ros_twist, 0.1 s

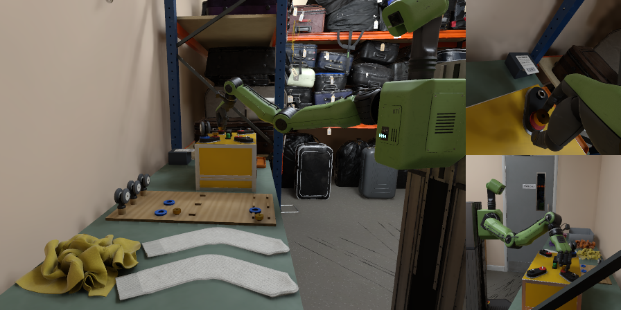R 519 -675 237, -1 -1 -100, 29 -96 0, 20, tips 16 25 124, 15 75 126, 6 44 74, -10 40 66. Base. Camera 705 723 391, -16 -97 -20, -99 17 0

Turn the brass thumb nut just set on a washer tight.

twist: {linear: {x: -0.039, y: -0.011, z: 0.003}, angular: {x: 0.00, y: 0.00, z: 0.00}}
gripper: {position: 0.015}
thumb: {thumb_x: 0.000, thumb_y: 0.000, thumb_z: 0.000}
index: {index_x: 0.000, index_y: 0.000, index_z: 0.000}
middle: {middle_x: 0.000, middle_y: 0.000, middle_z: 0.000}
ring: {ring_x: 0.000, ring_y: 0.000, ring_z: 0.000}
cmd_vel: {linear: {x: 0.000, y: 0.000}, angular: {z: 0.00}}
